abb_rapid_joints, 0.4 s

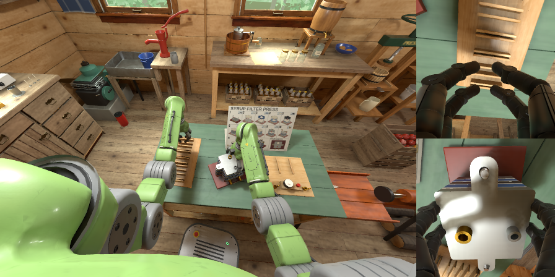R joints -19 -4 60 45 138 126 -60, 506 -39 128, -3 4 -100, -82 -57 0, 113, tips 18 -65 147, 18 64 147, -18 64 147, -18 -65 147. L joints 10 7 48 53 53 -139 -33, 556 283 170, 0 0 -100, -23 97 0, 14, tips 18 15 146, 18 -15 146, -18 -15 147, -18 15 147. Torso joints 807. Base. Camera 107 19 845, 58 14 -80, 24 -97 0
T_ROB_R: MoveAbsJ [-19.1,-4.2,59.7,45.2,137.9,126.2,-59.7], vmax, fine, tool0;
T_ROB_R: g_MoveTo 112.9;
T_ROB_R: Set_thumb [18.4,-64.8,147.3];
T_ROB_R: Set_index [18.4,64.1,146.8];
T_ROB_R: Set_middle [-18.4,63.9,146.8];
T_ROB_R: Set_ring [-18.4,-64.7,147.2];
T_ROB_L: MoveAbsJ [10.3,6.9,48.4,53.4,53.5,-139.0,-33.5], vmax, fine, tool0;
T_ROB_L: g_MoveTo 14.3;
T_ROB_L: Set_thumb [18.5,15.0,146.3];
T_ROB_L: Set_index [18.4,-15.3,146.5];
T_ROB_L: Set_middle [-18.4,-15.4,146.7];
T_ROB_L: Set_ring [-18.4,14.6,146.7];
Set_torso [807.0];
Set_base [0.0,0.0,0.0];

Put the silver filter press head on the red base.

T_ROB_R: MoveAbsJ [-19.3,-3.6,59.4,44.8,138.1,126.2,-59.7], vmax, fine, tool0;
T_ROB_R: g_MoveTo 97.9;
T_ROB_R: Set_thumb [18.4,-21.6,146.4];
T_ROB_R: Set_index [18.4,-1.9,136.7];
T_ROB_R: Set_middle [-18.4,-2.8,136.8];
T_ROB_R: Set_ring [-18.4,0.9,138.7];
T_ROB_L: MoveAbsJ [10.4,7.0,48.2,53.3,53.4,-138.9,-33.6], vmax, fine, tool0;
T_ROB_L: Set_thumb [18.5,14.4,146.3];
T_ROB_L: Set_index [18.4,-16.0,147.0];
T_ROB_L: Set_middle [-18.4,-15.1,146.6];
T_ROB_L: Set_ring [-18.4,14.5,146.0];
Set_base [-0.2,0.1,0.0];
